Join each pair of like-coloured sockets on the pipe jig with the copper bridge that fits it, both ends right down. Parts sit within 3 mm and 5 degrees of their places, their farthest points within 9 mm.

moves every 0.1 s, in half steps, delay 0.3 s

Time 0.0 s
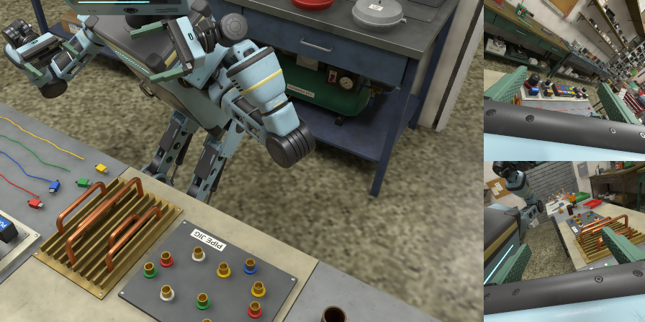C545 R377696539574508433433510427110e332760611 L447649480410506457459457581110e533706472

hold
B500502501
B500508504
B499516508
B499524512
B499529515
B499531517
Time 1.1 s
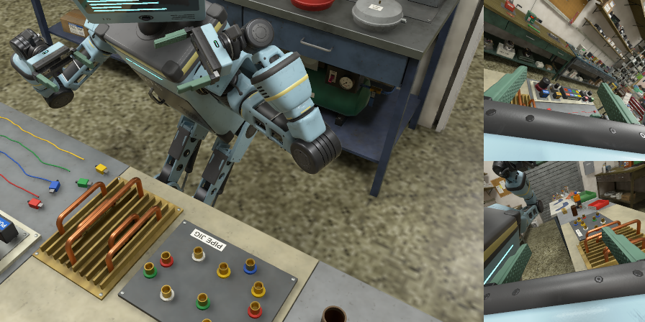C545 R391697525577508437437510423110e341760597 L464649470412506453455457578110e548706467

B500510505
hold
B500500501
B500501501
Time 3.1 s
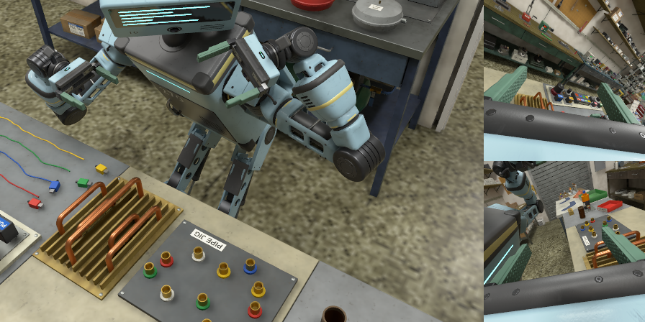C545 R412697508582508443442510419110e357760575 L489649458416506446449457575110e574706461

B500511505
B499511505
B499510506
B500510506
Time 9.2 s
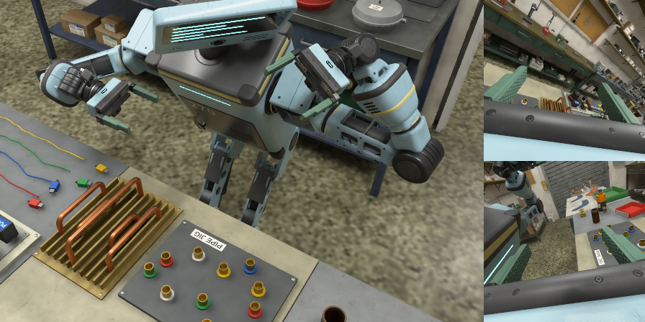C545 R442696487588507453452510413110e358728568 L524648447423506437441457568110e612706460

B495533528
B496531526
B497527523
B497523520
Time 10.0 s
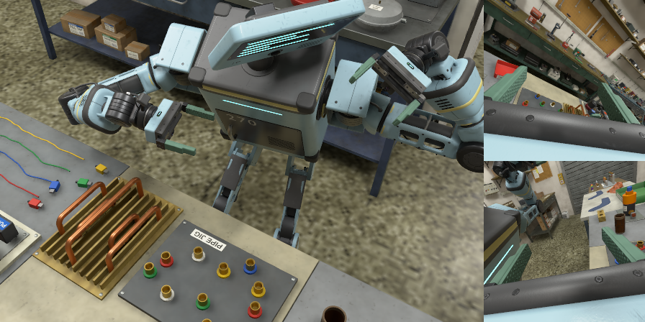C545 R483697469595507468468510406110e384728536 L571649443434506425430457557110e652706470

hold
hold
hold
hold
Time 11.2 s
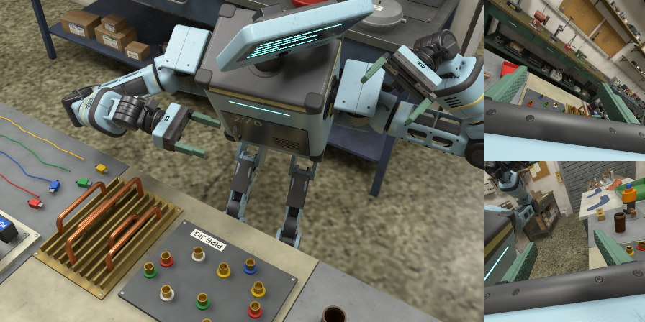C545 R486698465593510465464513408080e386727533 L575649443436506424429457556110e656706471

R466532451521530510500
R464534455523532510500
R462532459523532512500
R458532461523532512500
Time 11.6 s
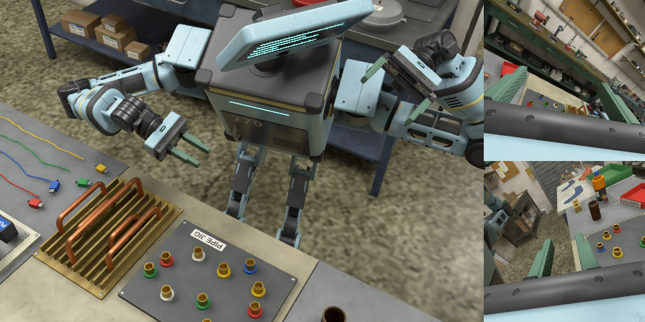C545 R480704454583523450445524420034e385720534 L575648443436506424429457556110e656706471

R457532464523532510500
R455532468523530510500
R453532472523530510500
R454530476523532510500
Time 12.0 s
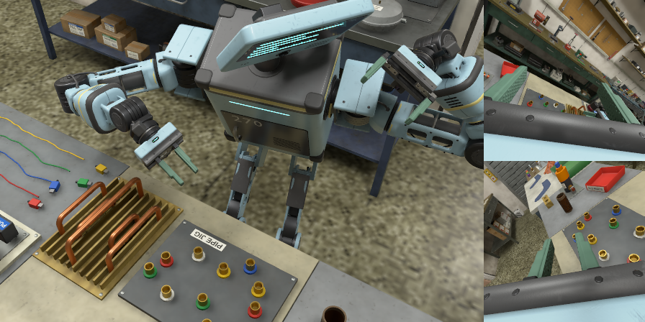C545 R471712445567539437426530440034e384714533 L575649443436506424429457556110e656706471

R452530480523532510500
R450528484523530512500e501480490
R449530488523530512500
R449528492523530510500
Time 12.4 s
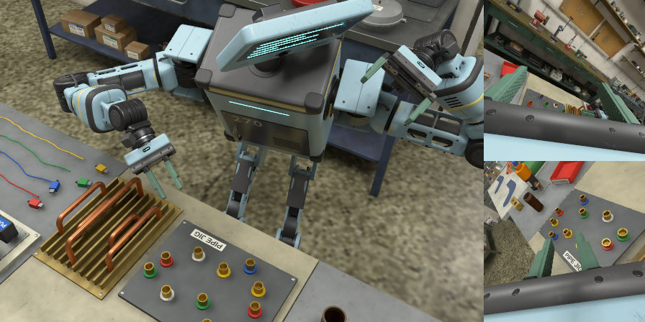C545 R461718440548555432413533464034e384712531 L575649443436506424429457556110e656706471

R451528494523530510500
R452526498521532510500
R450526502521532512500
R450526506523530512500
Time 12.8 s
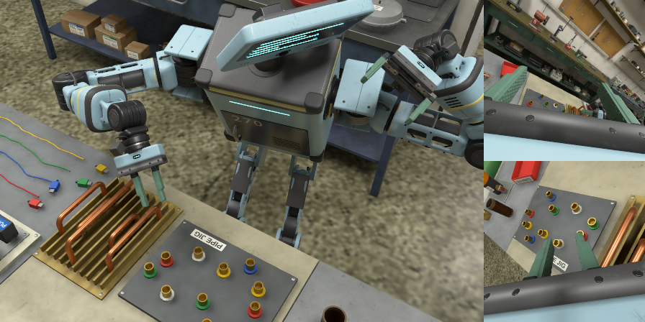C545 R450725438528569434405529490034e385708528 L575649443436506424429457556110e656706471

R455524508523530510500
R455522512523530510500
R457524514523530510500
R459524516523530510500
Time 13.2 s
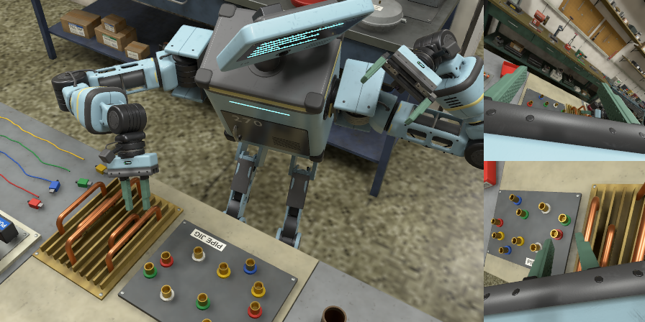C545 R440730438508581442404521516034e386707525 L575649443436506424429457556110e656706471

R463522517521530510500e507488483
R470520519519528510500e507484485
R477514516515522509500e507492485
R485508511510514505500
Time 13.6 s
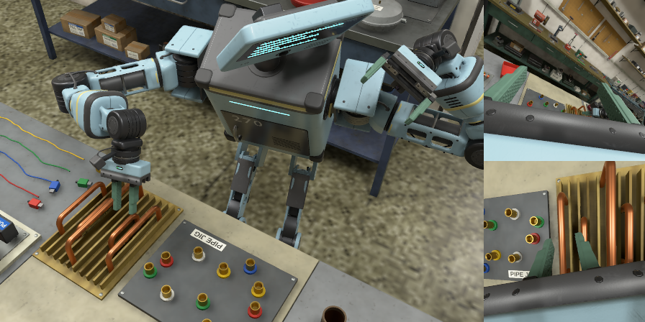C545 R430735441490590457409509540034e387705522 L575649443436506424429457556110e656706471

hold
hold
R500500500
hold
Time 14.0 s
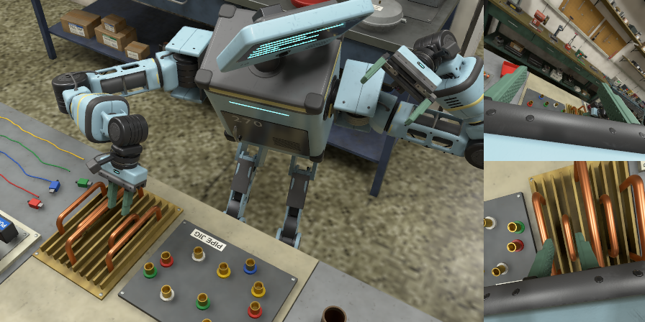C545 R426738444480593468415500553034e388703519 L575649443436506424429457556110e656706471

R500502500
R500512500502500500500
R498526500
R498544500
R496558500
R496564500
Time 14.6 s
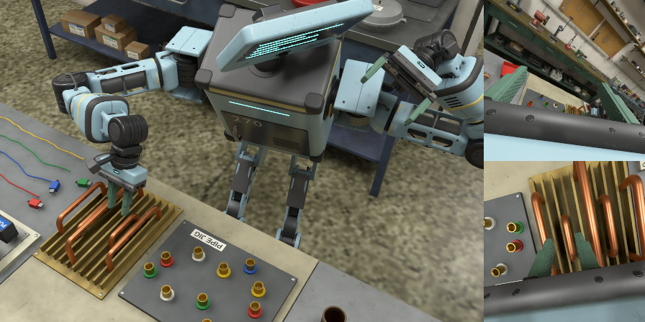C545 R426739445480593469415500553034e388704519 L575648443436506424429457556110e656706471

R498562500
R500550500
R500534500
R500516500
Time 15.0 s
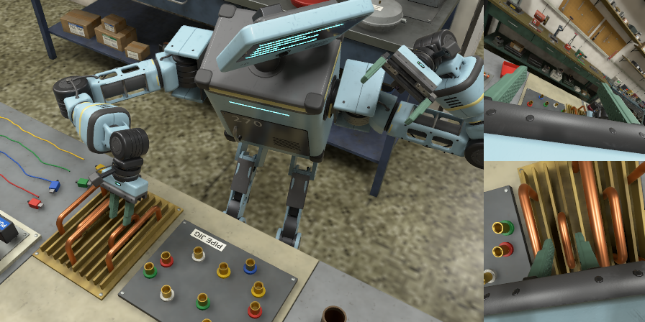C545 R425750445480593469415499553034e388709520 L575649443436506424429457556110e656706471

R500504500
hold
R500498500502500500466
hold
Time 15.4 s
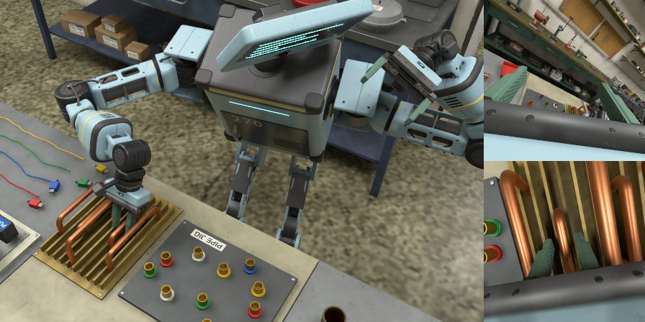C545 R425758445480593469415500553034e388712521 L575649443436506424429457556110e656706471

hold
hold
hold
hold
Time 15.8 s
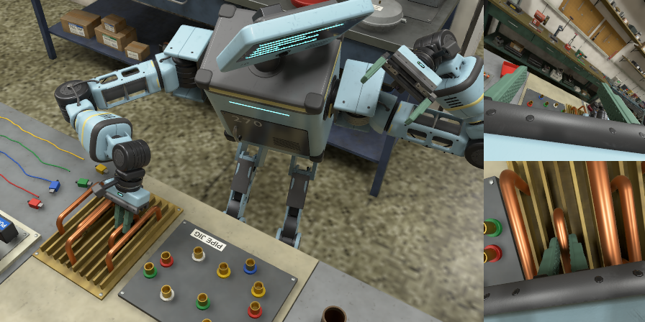C545 R425758445480593470415499553014e388712521 L575649443436506424429457556110e656706471

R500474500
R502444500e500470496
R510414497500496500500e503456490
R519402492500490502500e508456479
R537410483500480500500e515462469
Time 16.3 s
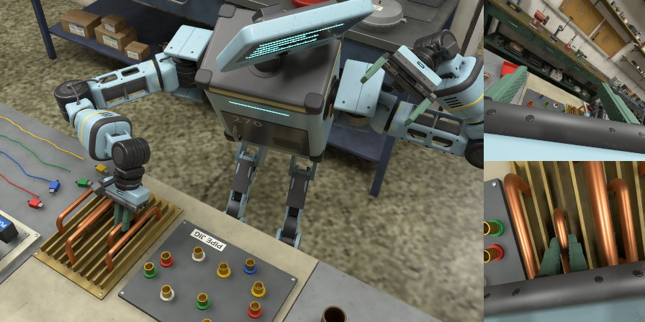C545 R425754445480593470415499553015e388712520 L575649443436506424429457556110e656706471

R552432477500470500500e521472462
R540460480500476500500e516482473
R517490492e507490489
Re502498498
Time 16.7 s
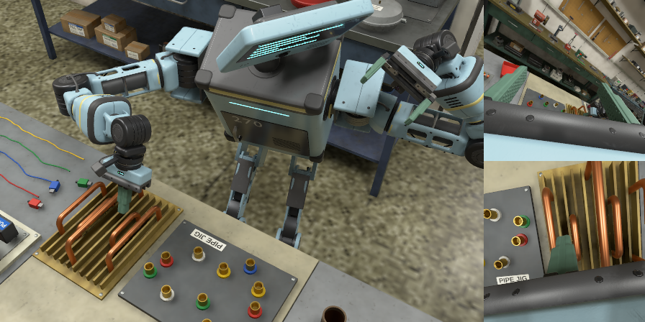C545 R431735442483593467410499544000e390703516 L575648443436506424429457556110e657706472

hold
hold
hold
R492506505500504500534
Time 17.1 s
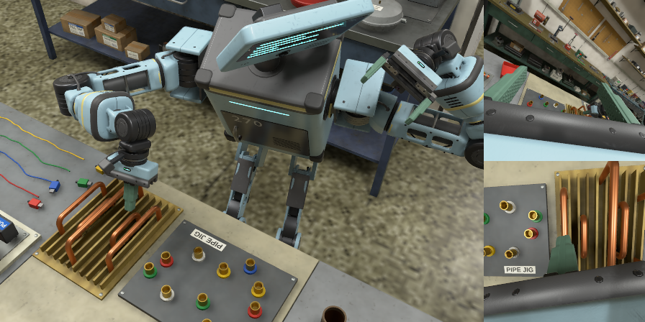C545 R435732440486593466407499537000e392700513 L575648443436506424429457556110e656706471

R483514510498510500500
R471526517498518500500
R464534523498524500500
R468530521498520500500
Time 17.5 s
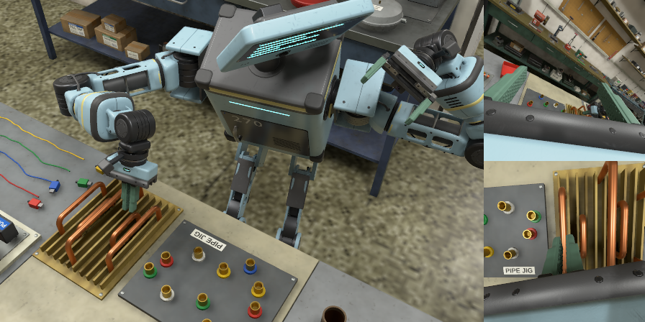C545 R434733441485593467408499539015e392701513 L575649443436506424429457556110e656706471

R477518514498512500500
R488508505500506500500
R498504500
hold
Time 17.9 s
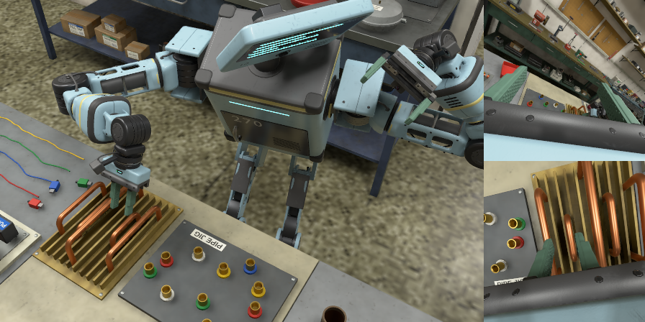C545 R427739445480592467414500551034e389704519 L575648443436506424429457556110e656706471

hold
R500520500
R498540500500500502500
R498558500
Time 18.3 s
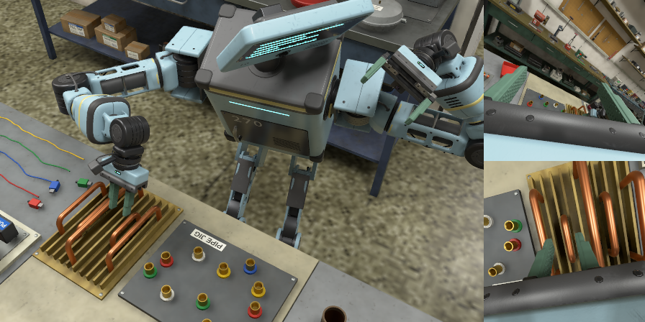C545 R427740445480593468415500553034e388704520 L575649443436506424429457556110e656706471

R498564500
R498560500
R500550500e499518506
R500528500e498508504
